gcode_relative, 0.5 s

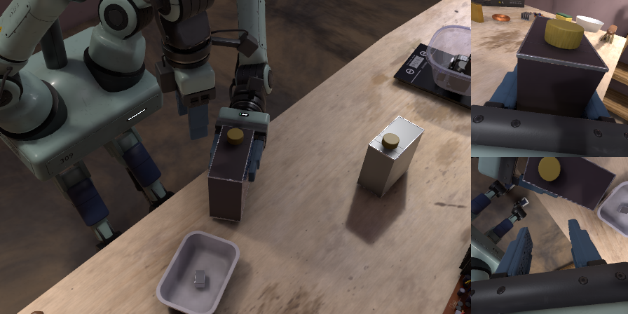R 397 -34 184, -1 0 -100, 91 -41 0, 50. L 447 7 66, 53 -84 -11, -84 -54 0, 60. Camera 836 -399 724, -46 49 -74, 72 69 1

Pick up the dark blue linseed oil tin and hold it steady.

T1 G91 G1 X26.4 Y47.2 Z-26.5 A0.1 B0.0 C-28.0 S49.6
T2 G91 G1 X-3.1 Y0.1 Z-3.1 A0.1 B-0.1 C-0.2 S50.2
